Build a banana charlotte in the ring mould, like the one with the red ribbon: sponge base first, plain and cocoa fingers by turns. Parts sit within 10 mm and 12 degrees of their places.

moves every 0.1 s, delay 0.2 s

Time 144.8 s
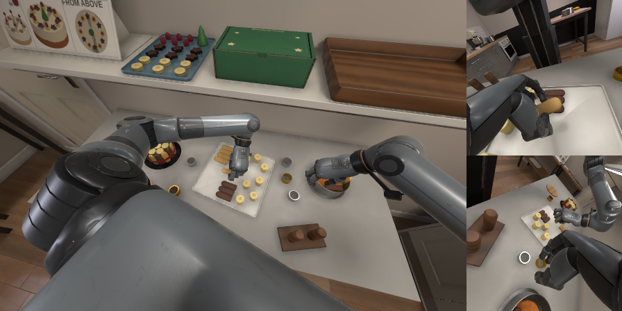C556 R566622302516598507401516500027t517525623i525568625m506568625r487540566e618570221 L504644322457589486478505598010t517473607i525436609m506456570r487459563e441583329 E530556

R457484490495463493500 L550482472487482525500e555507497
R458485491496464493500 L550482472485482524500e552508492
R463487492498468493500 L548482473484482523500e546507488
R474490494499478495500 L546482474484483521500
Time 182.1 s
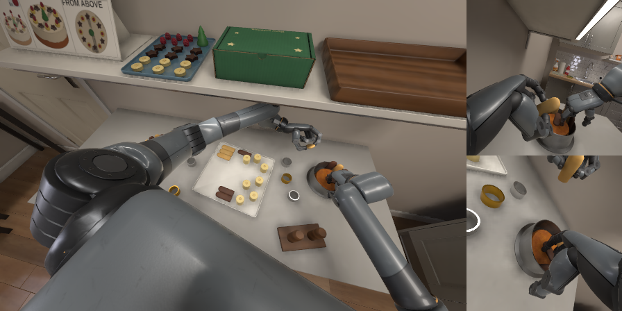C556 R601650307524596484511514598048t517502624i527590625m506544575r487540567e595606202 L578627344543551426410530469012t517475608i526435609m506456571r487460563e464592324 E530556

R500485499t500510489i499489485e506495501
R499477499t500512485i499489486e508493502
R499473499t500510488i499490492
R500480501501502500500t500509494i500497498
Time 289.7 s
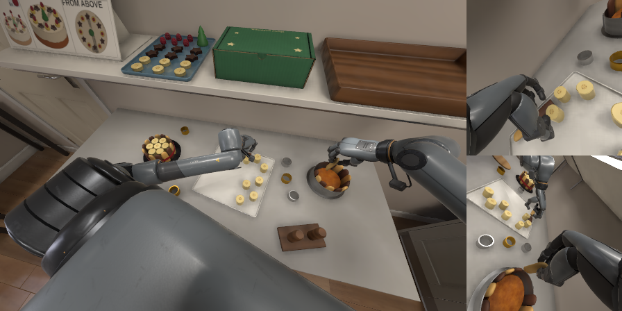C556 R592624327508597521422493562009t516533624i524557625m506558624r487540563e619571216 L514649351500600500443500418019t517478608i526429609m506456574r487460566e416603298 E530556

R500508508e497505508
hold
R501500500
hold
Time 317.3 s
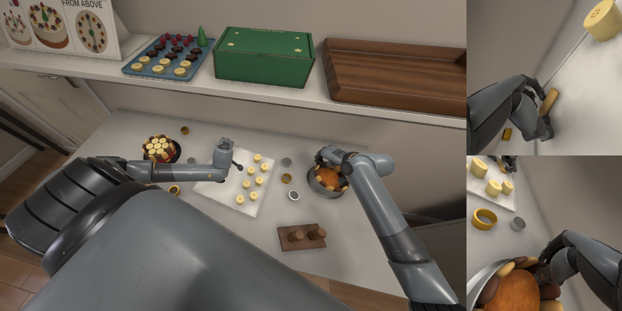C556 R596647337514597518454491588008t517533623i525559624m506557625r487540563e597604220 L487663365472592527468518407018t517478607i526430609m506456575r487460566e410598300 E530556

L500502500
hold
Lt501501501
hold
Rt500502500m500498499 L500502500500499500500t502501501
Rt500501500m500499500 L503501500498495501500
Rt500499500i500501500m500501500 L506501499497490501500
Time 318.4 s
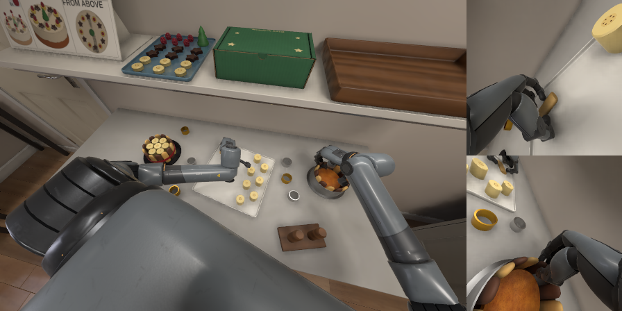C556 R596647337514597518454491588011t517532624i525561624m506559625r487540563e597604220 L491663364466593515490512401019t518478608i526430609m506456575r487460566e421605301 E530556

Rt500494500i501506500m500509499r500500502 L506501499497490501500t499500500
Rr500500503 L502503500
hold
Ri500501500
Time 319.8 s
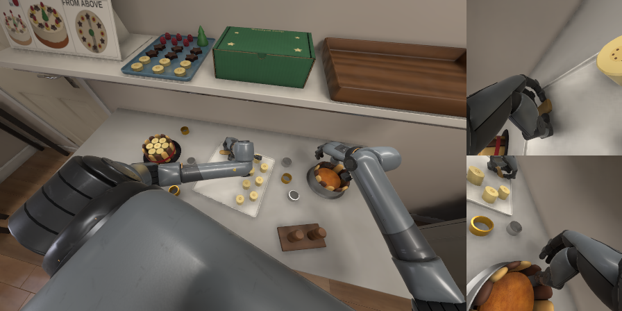C556 R594640337515598510457497590027t516525624i525568624m506569624r487540566e598602225 L494663363463593505506507400013t517475608i526434609m506456575r487460566e429608302 E530556

R484496503479510502500 Li500502500m500500497r500500498
Lr500500498
Lt500499500
L500498499
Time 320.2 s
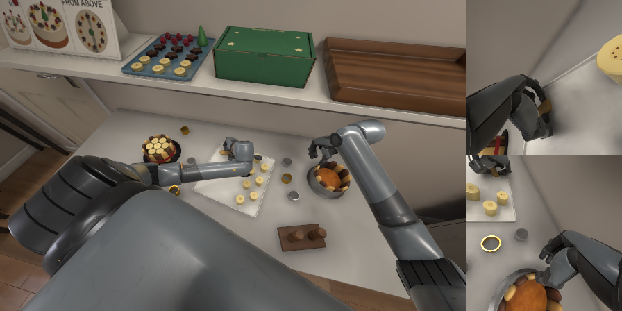C556 R587638337511596476470526592027t516525624i525568624m506569624r487540566e596597239 L494663363463593505506507400012t517474607i526435608m506456571r487460563e430608301 E530556

R500501500 L500490500
L500482501
L501479500500501501500
R498499500498501500500 L504479497500503502500
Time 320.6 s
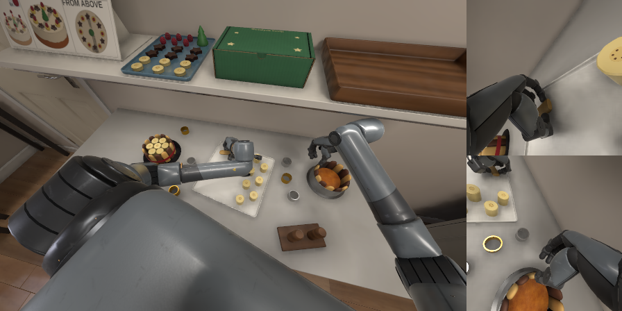C556 R587638337511596476470526592027t516525624i525568624m506569624r487540566e596597239 L494659363463593505506507400012t517474607i526435609m506456570r487460562e429608302 E530556

R488499501485507503500 L513481490499510504500
R478499503471513507500 L523484484498518507500e504494511
R472498505465516509500 L531485479498525511500e508493514
R471499504465516510500 L537485475499530512500e511494514
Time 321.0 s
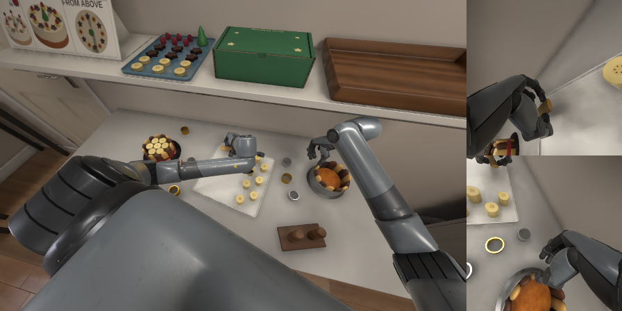C555 R582638337503589455477544587027t516525624i525568624m506569624r487540566e591593250 L499651360459590510490506401012t517474607i526435609m506456570r487460562e429606305 E530556

R472498501471514509500e471466545 L539487472500531512500e513495513
R473497498478511507500e477468533 L538488470502531513500e515495513
R474496498488507504500e489481517 L538490470504532512500e516494513
R472496499496503502500e500493503 L538493470505532511500e516494512
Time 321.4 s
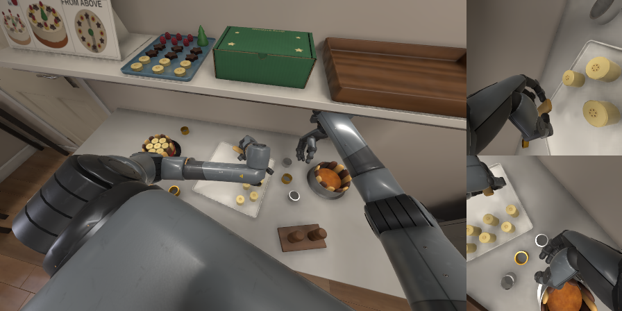C556 R570636336481562424484574565027t516525624i525568624m506569624r487540566e579579269 L513645349451583528451501413012t517474607i526435609m506456570r487460562e436604310 E530556

R473496499e505499498 L537496471506531510500
R475497498e506499498 L536499472507531510500
R482498498e505498499 L535502472509531509500
R490498500e503497500 L535503472510531507500
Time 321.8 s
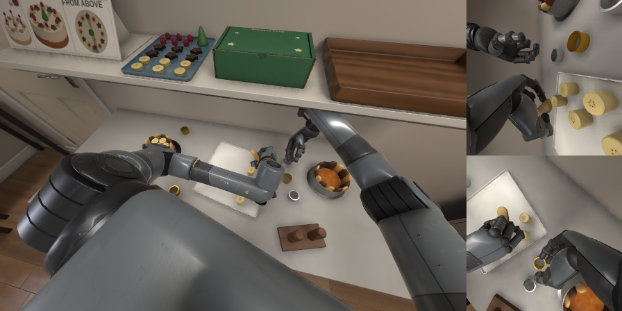C556 R556634336477556421485578560027t516525624i525568624m506569624r487540566e580577270 L532642336460568561414495450012t517474607i526435609m506456570r487460562e443601316 E530556

L533505474510530505500
L529507476509527504500
L520506484506519503500
L511504491503511501500
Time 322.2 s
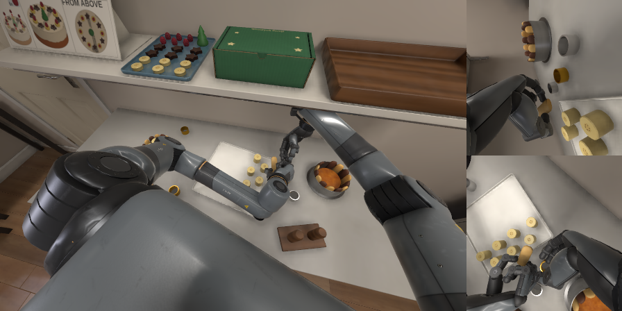C556 R554634336476556421485578560027t516525624i525568624m506569624r487540566e580576271 L547644325487554583401490491012t517474607i526435609m506456570r487460562e449599319 E530556

L504502497501504500500
hold
hold
R496503498499498499500t500504500i500496500m500496500
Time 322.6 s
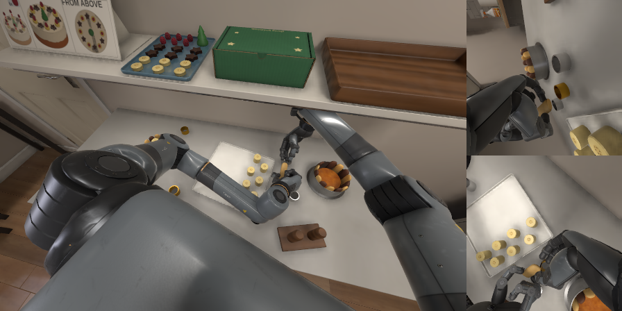C556 R554634336476556421485578560027t516525624i525568624m506569624r487540566e580576271 L550645323494551586401489500012t517474607i526435609m506456570r487460562e450599319 E530556

R493505497498496498500t501504499i500499500m500499500r500500499e494496504
R493507493t500502500m500499500r500500501e502497500
R495508490t500501500i500501500m500499500r500500501e510503493
R497508489t500502500i500499500r500500499
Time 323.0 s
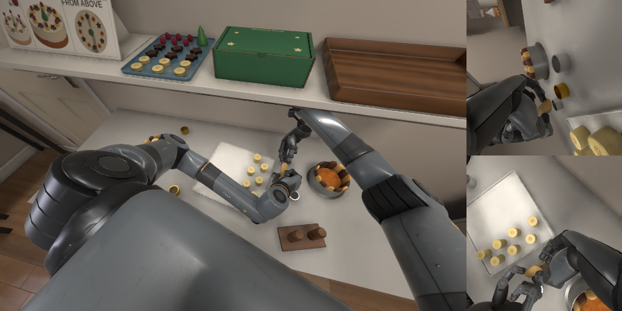C556 R552635335480555419484580558022t517528623i525566624m506567624r487540566e580576271 L550645323494552586401489500012t517474607i526435609m506456570r487460562e450598319 E530556

R498505491t500499500i500501500m500499500r500500499
R499503495t500503500i500499500m500499500r500500499
R499501499t500500501m500499500r500500501
Rt500502500i500499500
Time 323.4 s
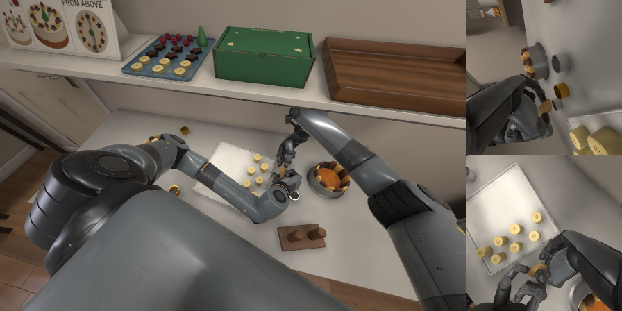C556 R551638331480555419484580558021t517529623i525567624m506566624r487540566e583578268 L550645323494552585401489500012t517474607i526435609m506456570r487460562e450599320 E530556

Rt500499500i500498500
hold
hold
Rt500505500i500496500m500495500
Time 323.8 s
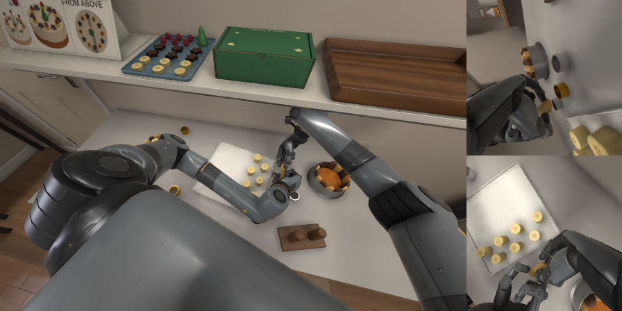C556 R551639330480555419484580558019t517530624i525565624m506565624r487540567e583578268 L550645323494552585401489500012t517474607i526435609m506456570r487460562e450599319 E530556

hold
Rt500505500i500496500m500495500
Rt500505500i500496500m500495500
Rt500501500i500496500m500498500
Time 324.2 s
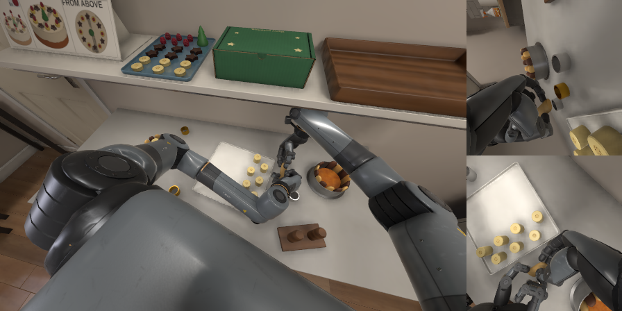C556 R551639330480555419484580558010t517534624i525561624m506560625r487540567e583578268 L550645323494552585401489500012t517474607i526435609m506456570r487460562e450599319 E530556

Ri500496500m500501500 Li500503499
Rt500504498i500499499m500499499r500500499
Rt500505498i500500499m500498499r500500498
Rt500505499r500500497
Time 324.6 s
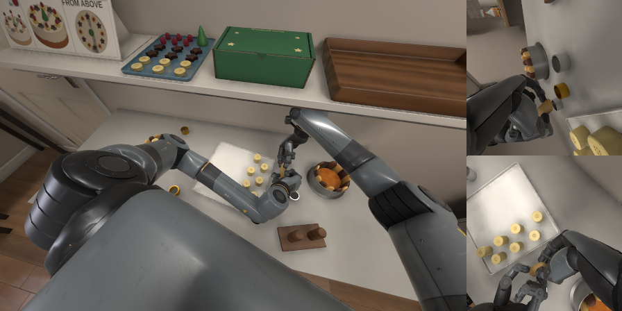C556 R551639331480555419484580558009t517534624i525559625m506559625r487540567e583578268 L550645323494552585401489500011t517474607i526436609m506456570r487460562e450599319 E530556

Lt500499500
hold
hold
hold
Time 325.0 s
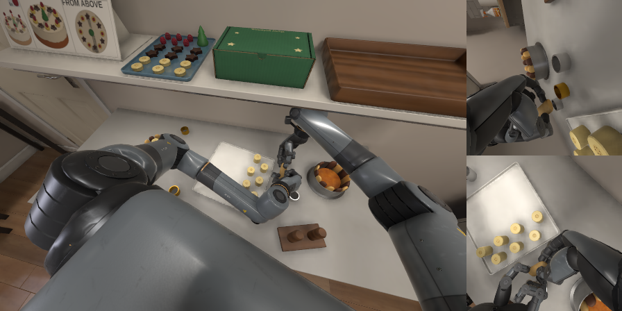C556 R551639330480555419484580558008t517535624i525560624m506559624r487540564e583578268 L550645323494552585401489500011t517474608i526436609m506456570r487460562e450599319 E530556

Li500501500
Lt500501500i500499500
Lt500502500i500498500
Lt500503501i500498500
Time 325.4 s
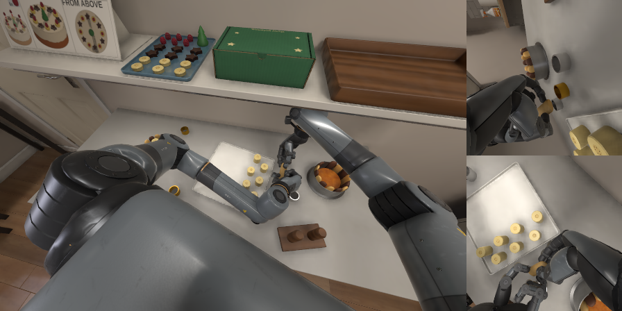C556 R551639330480555419484580558008t517535624i525560624m506559625r487540564e583578268 L550645323494552585401489500012t517474608i526435609m506456570r487460562e450599319 E530556

Lt500503500i500497500
Lt500503500i500495500m500500502r500500502
Lm500500503r500500503
Lm500500503r500500503
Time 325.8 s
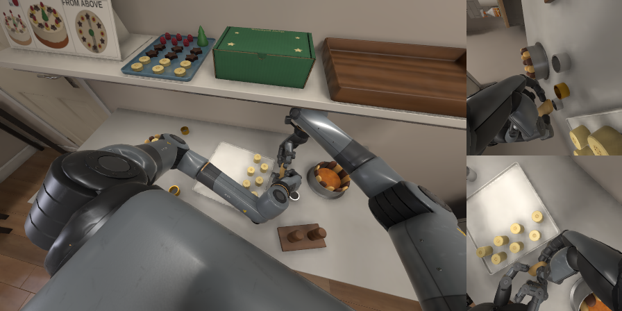C556 R551639330480555419484580558008t517535624i525560624m506559625r487540564e583578268 L550645323494552585401489500018t517478608i526431609m506456571r487460563e450599319 E530556

Lm500500503r500500503
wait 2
L500499499
R500500505 L501495497
R499500509501500499500 L501492495
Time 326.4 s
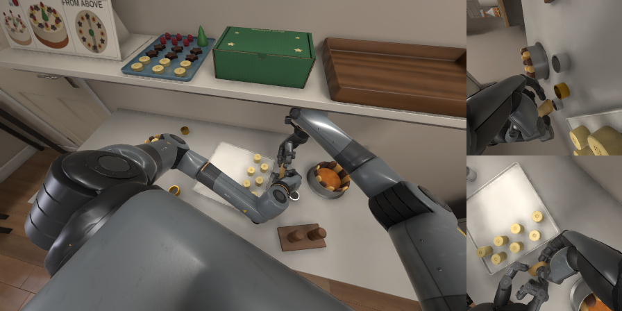C556 R551639330480555419484580558008t517535624i525560624m506559625r487540564e583578268 L550645323494552585401489500019t517478608i526429609m506456575r487460567e450599319 E530556

R494498512508500498500 L497492496497499499500
R488496513517501496500 L493494498494498499500
R486493510525502494500 L494497499495498500500
R485491506531502493500 L498498499
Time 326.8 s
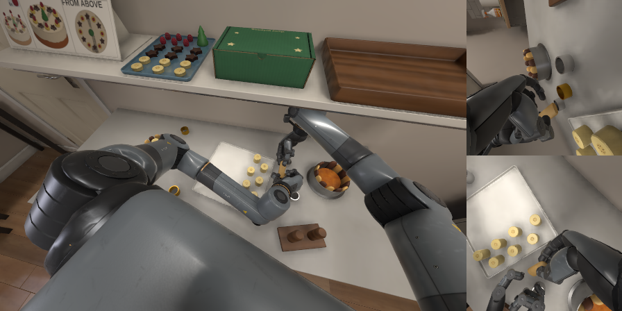C556 R548638335482565426487572568008t517535624i525560624m506559625r487540564e584578267 L549642321494556583401490499019t517478608i526429609m506456575r487460567e449598319 E530556

R487491503536502493500
R492490501541502491500
R500489500541502491500 L492504506495498499500
R510490499536501492500 L474510518483493498500e468488504
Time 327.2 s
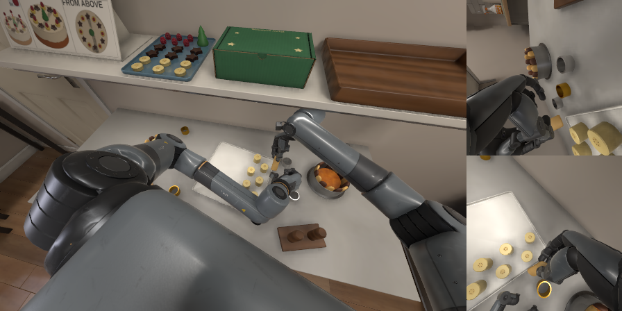C556 R543636339489592463495537593008t517535624i525560624m506559625r487540564e597584253 L548641321493557582401490498019t517478608i526429609m506456575r487460567e448598320 E530556

R521491499526501494500 L459513528474489496500e450478505
R532492500514500497500 L452512533470488494500e441470502
R544492500 L450507534469488492500e440461499
R556492499 L450501534469487491500e444452497
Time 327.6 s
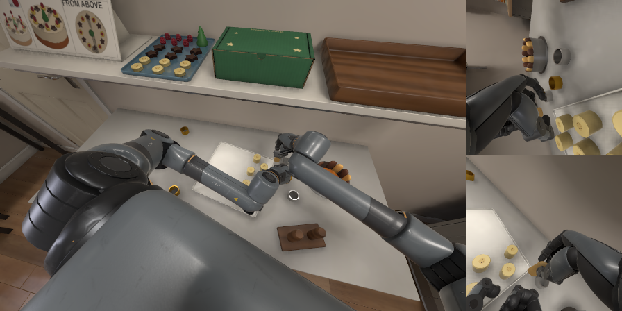C556 R552631340499599510498490599008t517535624i525560624m506559625r487540564e605588237 L533647331487581557401493488019t517478608i526429609m506456575r487460567e429590321 E530556

R567491496 L452495533471487490500e452448494
R579491494 L453490531473488489500e461443493
R579491493 L461489525478490490500
R571494494 L476491517486493493500
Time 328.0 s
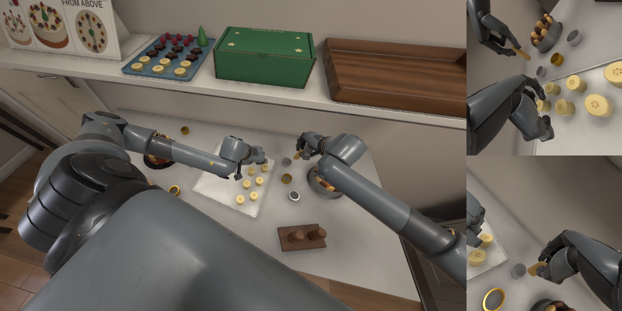C556 R576628339499599511498489599008t517535624i525560624m506559625r487540564e615578225 L514647342492598519404498473019t517478608i526429609m506456575r487460567e408567319 E530556

R552501495 L488495509493497497500
R527508498500501499500
R509510499
L500501499500500500500
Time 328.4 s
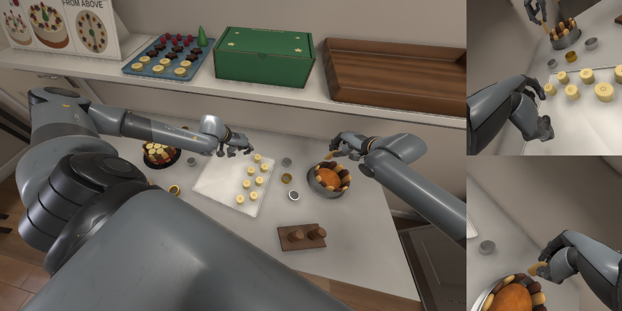C556 R603627337499599511498489599008t517535624i525560624m506559625r487540564e618571219 L505643348500600500406500466019t517478608i526429609m506456575r487460567e404558318 E530556

hold
L500500500
hold
L500500500
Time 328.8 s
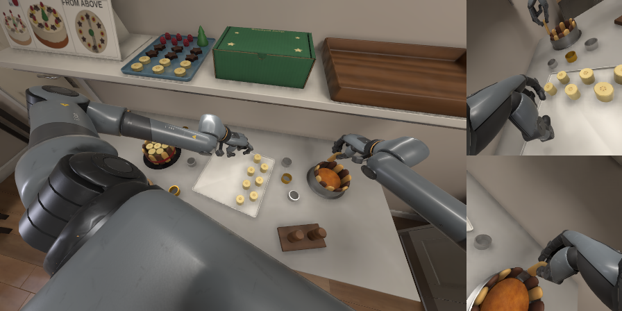C556 R603629337500599511499489599008t517535624i525560624m506559625r487540564e618572219 L505644348500600500406500466019t517478608i526429609m506456575r487460567e404558318 E530556

hold
R499501500
R499505500500499500500
R499510500
R499516500501498499500
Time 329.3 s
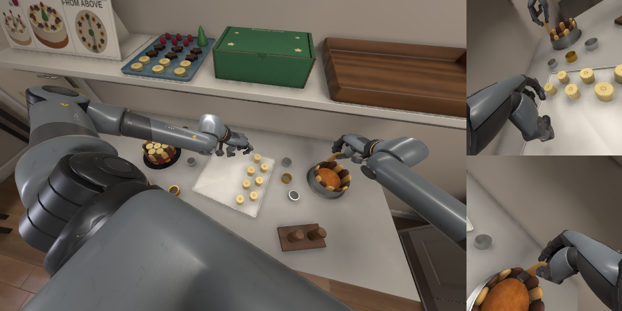C556 R603630337499599511498489599008t517535624i525560624m506559625r487540564e618572219 L505644348500600500406500466019t517478608i526429609m506456575r487460567e404558318 E530556

R499519501
R499519503502499499500
R499517504
R500516503500500500500
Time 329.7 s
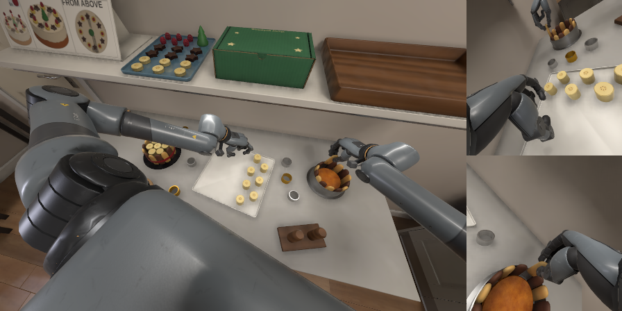C556 R602636337500599512496488599008t517535624i525560624m506559625r487540564e616576220 L505644348500600500406500466019t517478608i526429609m506456575r487460567e404558318 E530556

R500515502498500500500
R500515502497500500500
R501514502496500500500e498499510
R501510502496500500500
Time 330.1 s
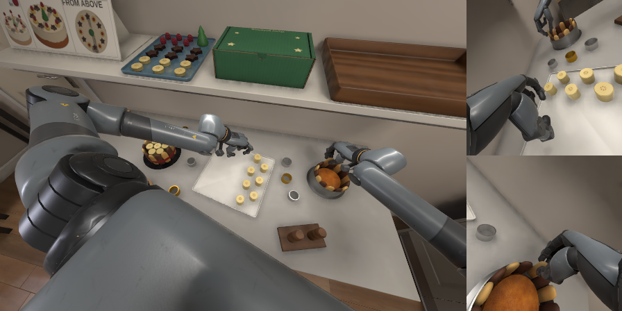C556 R602643338500599511496489599008t517535624i525560624m506559625r487540564e615579222 L505644348500600500406500466019t517478608i526429609m506456575r487460567e404558318 E530556

R500506502497500500500
hold
hold
hold
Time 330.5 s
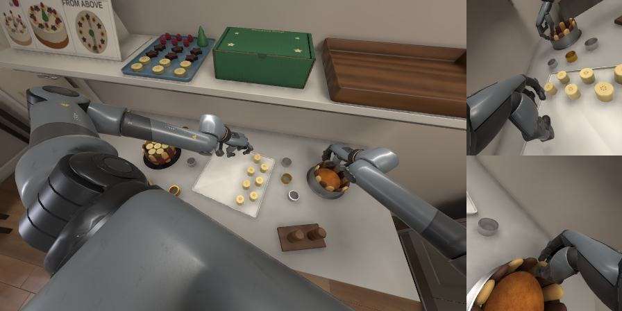C556 R603648339500600506496494600008t517535624i525560624m506559625r487540564e614579225 L505644348500600500406500466019t517478608i526429609m506456575r487460567e404558318 E530556

Rt500501500i500499500
Rt500501500i500499500m500499500
Rt500499500i500501500m500501500
Rt500499500i500502500m500502500
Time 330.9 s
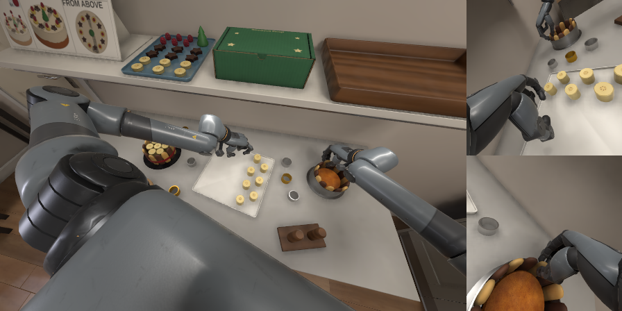C556 R603648339500600506496494600009t517534624i525560624m506559625r487540564e614579226 L505644348500600500406500466019t517478608i526429609m506456575r487460567e404558318 E530556

Rt500498500i500503500m500503500
Rt500497500i500503500m500503500
Rt500492500i501508500m500507500r500500501
Ri501506500m500507500r500500502
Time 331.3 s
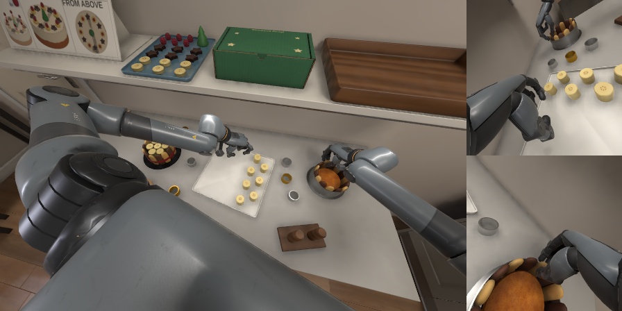C556 R603648339500600506496494600014t517532624i525563624m506562625r487540564e614579226 L505644348500600500406500466019t517478608i526429609m506456575r487460567e404558318 E530556

Rm500505500r500500502
Rr500500502
hold
hold
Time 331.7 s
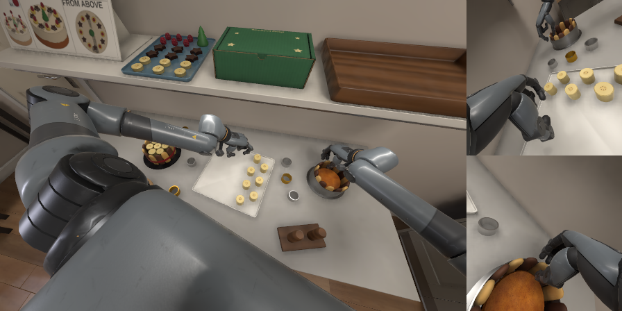C556 R603648339500600506496494600027t517525624i526569625m506569625r487540566e614579225 L505644348500600500406500466019t517478608i526429609m506456575r487460567e404558318 E530556

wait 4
R500495500
R500485500
R500479500
R500481499
R499487500
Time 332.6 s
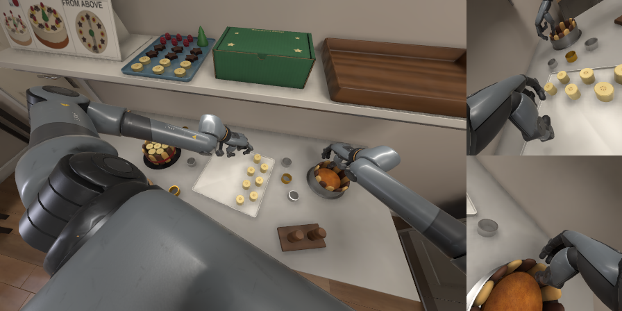C556 R603643339500600506496494600027t517525624i526569625m506569625r487540566e615576225 L505644348500600500406500466019t517478608i526429609m506456575r487460567e404558318 E530556

R500494500
R500498500
hold
hold
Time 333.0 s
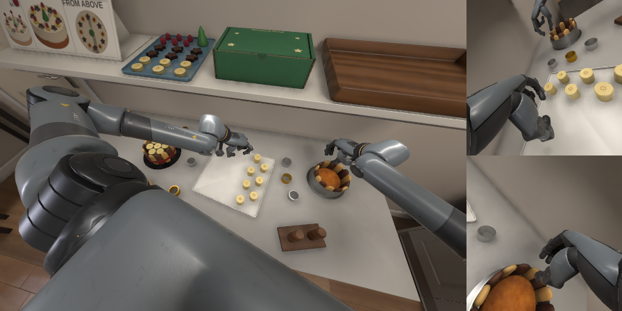C556 R603639339500600506496494600027t517525624i526569625m506569625r487540566e616575224 L505644348500600500406500466019t517478608i526429609m506456575r487460567e404558318 E530556

hold
L498495501
L494490505500499500500
L483490516500498500500
L470493527500495500500
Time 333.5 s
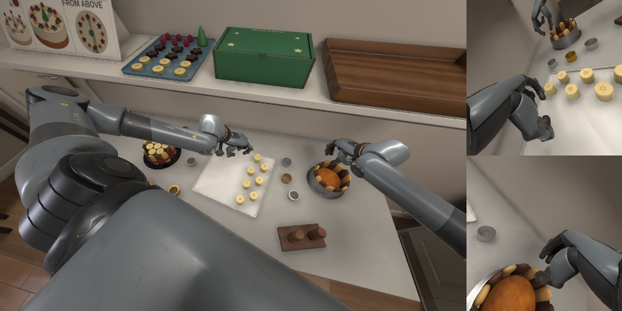C556 R603639339500600506496494600027t517525624i526569625m506569625r487540566e616575224 L504642349500600500406500465019t517478608i526429609m506456575r487460567e403556317 E530556

L462494533500483500500
L461495534500472500500
L472496525500474500500
L484497514500481500500
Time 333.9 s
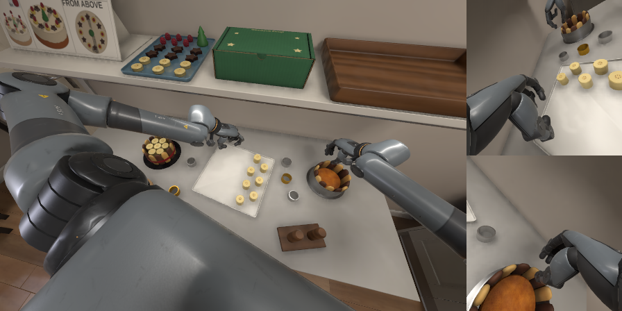C556 R603639339500600506496494600027t517525624i526569625m506569625r487540566e616575224 L489639362500600500417500444019t517478608i526429609m506456575r487460567e399548313 E530556

L494499506500490500500
L498500502
hold
L500500500
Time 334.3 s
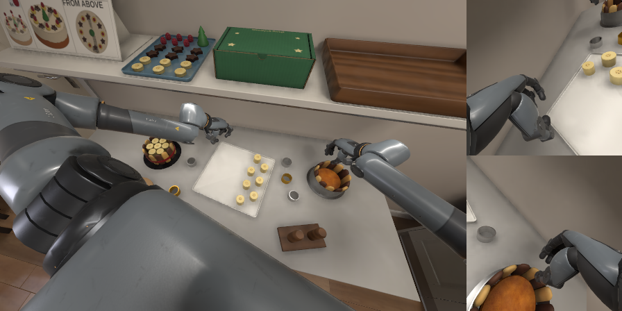C556 R603639339500600506496494600027t517525624i526569625m506569625r487540566e616575224 L485638367501600500428500430019t517478608i526429609m506456575r487460567e397548311 E530556

hold
hold
hold
Rt500496500i500505501m500496498
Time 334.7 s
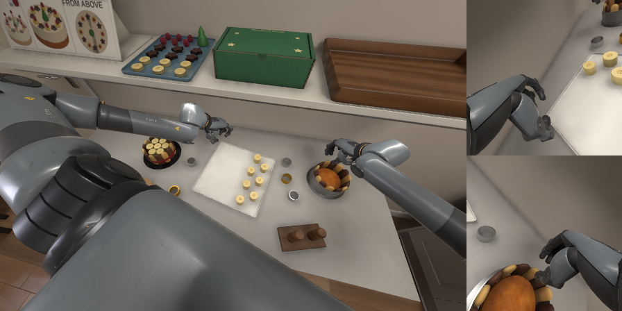C556 R603639339500600506496494600027t517525624i526569625m506569625r487540566e616575224 L485638367500600500428500430019t517478608i526429609m506456575r487460567e397548311 E530556

Rt500484502i502517503m500484486
Rt500472500i502527501m500477469
Rt500469497i502526498m500482460
Rt501477496i502519496m500492468
Rm500498485
